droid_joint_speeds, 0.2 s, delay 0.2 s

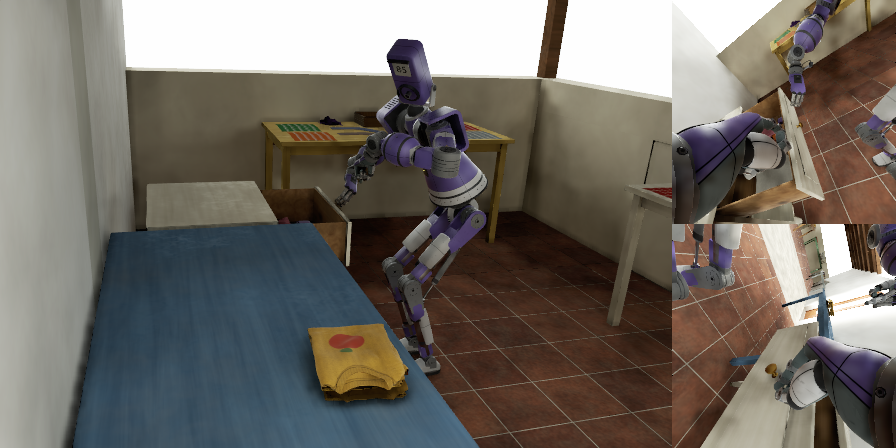R joints -11 57 3 130 -108 33 92, 337 -222 747, 59 0 -81, 0 100 0, 0, tips 15 42 124, 22 51 126, 4 50 125, -13 51 121. L joints 97 73 -67 136 98 -60 -21, 353 142 934, 0 1 -100, -18 98 1, 0, tips 33 -78 94, 29 -110 121, 6 -40 64, -10 -38 59. Torso joints 379. Base. Camera 1126 2321 1560, -27 -91 -32, -96 27 5

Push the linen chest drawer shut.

[-0.05, -0.01, -0.33, -0.23, 0.97, -0.74, -1.55, 1.00, 0.000, 0.000, 0.000, 0.000, 0.000, 0.000, 0.000, 0.000, 0.000, 0.000, 0.000, 0.000, 0.00, 0.00, 0.00, 0.00, 0.00, 0.00, 0.00, 1.00, 0.000, 0.000, 0.000, 0.000, 0.000, 0.000, 0.000, 0.000, 0.000, 0.000, 0.000, 0.000, -0.001, 0.000, 0.000, 0.00]
